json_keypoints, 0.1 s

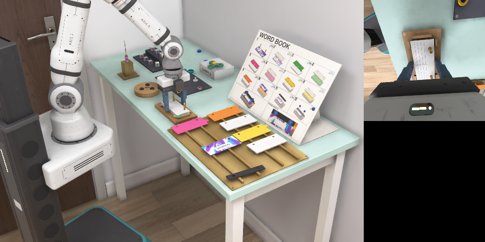R 361 -223 29, 0 0 -100, 96 -29 0, 60. Base. Camera -640 -1230 810, 61 60 -51, 68 -73 -4
{"arm": {"points": [360.8, -223.2, 148.8, 323.1, -211.5, 28.7, 399.1, -234.8, 28.9]}, "base": [0.0, 0.0, 0.000]}

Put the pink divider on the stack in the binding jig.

{"arm": {"points": [360.8, -223.2, 159.6, 323.2, -211.5, 39.5, 399.2, -234.8, 39.7]}}
